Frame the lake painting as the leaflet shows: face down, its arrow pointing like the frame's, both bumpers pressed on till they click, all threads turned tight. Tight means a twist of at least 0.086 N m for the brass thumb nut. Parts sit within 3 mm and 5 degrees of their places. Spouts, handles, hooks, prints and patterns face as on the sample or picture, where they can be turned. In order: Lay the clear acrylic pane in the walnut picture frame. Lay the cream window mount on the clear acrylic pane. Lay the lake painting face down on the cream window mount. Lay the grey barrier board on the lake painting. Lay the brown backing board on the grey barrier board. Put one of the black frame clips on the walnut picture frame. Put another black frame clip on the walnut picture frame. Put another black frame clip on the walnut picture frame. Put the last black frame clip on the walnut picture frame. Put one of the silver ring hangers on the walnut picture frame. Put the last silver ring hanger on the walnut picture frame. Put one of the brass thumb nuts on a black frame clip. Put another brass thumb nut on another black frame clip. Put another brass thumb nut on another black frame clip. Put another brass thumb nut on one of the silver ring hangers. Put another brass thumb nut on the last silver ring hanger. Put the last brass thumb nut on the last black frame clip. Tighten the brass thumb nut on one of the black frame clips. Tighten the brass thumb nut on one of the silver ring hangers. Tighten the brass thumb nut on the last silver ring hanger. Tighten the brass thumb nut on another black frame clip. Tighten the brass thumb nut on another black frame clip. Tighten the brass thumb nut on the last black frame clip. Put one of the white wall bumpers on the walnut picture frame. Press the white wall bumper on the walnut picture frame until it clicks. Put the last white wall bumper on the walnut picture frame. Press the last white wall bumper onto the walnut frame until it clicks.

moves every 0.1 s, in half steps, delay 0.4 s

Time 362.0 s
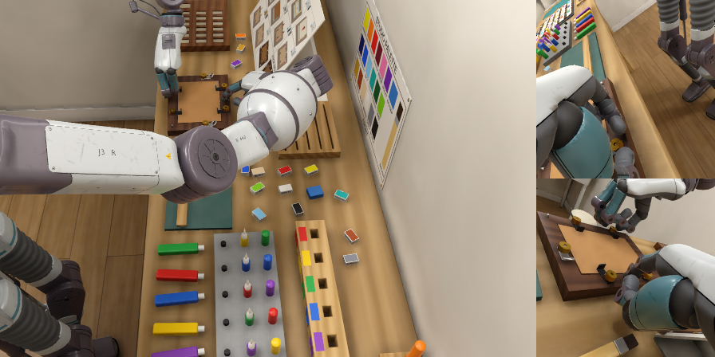C549 R497741516483598513425478563000t544596617i541636650m507550580e474669403 L440740530500600499492501600009t524463633i526423634m509446593e353623570

L522504501
L514504519t498495498
L506502536t499494498
L496502531t500497499
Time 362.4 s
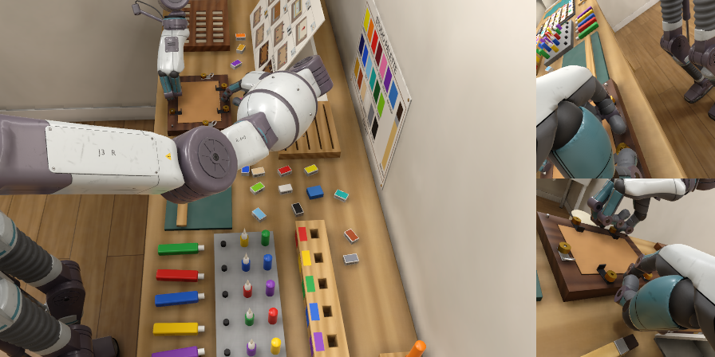C549 R496741516483598513425478563000t544596617i540635650m507550580e474669403 L443740530500600499492501600012t526466634i526421635m509446593e355624570

L488504515t500501500
L483504506
Ri498475507 L479506508i500502500
L480506513
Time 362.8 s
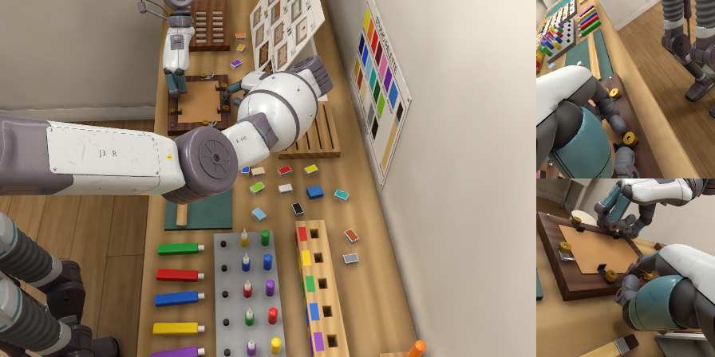C549 R497742516483598513425478563000t544596617i540636649m507550580e474670403 L445740534500600498492502600008t524461633i526421635m509446593e355624570

L485506509i501504499
L494506487i501506498
L506506464i501507498
L513504468i500502499
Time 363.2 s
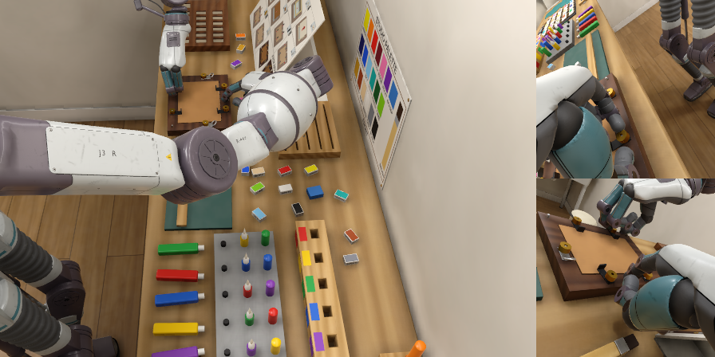C549 R497742516483598513425478563000t544596617i540637649m507550580e474670403 L441739534500600498492502600011t524463633i525417636m509446593e352623570

L516502488i500499500
L518502498i500498501
Ri498476506 L521504499
L522504498t498496499
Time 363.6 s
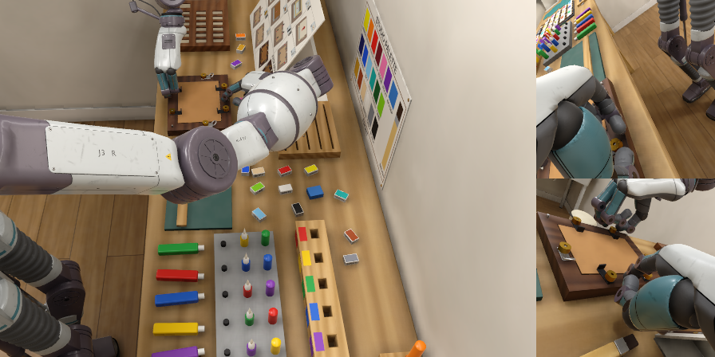C549 R497741516483598514425478563000t544596617i540636650m507550580e474670403 L440740530500600499492501600009t524463633i526423635m509446593e352624570

R504540495 L519504500
Ri497476505 L505504509t498495499
L494504518t499494499
L493504516t500495499
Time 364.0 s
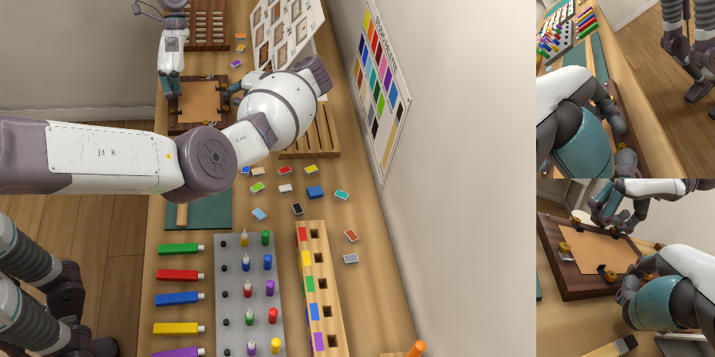C549 R497741516483598513425478563000t544596617i540636650m507550580e474669403 L443740530500600499492501600012t526466634i526421635m509446593e354625570

Lt500497499
Lt501501500
Lt501502500
L503502505
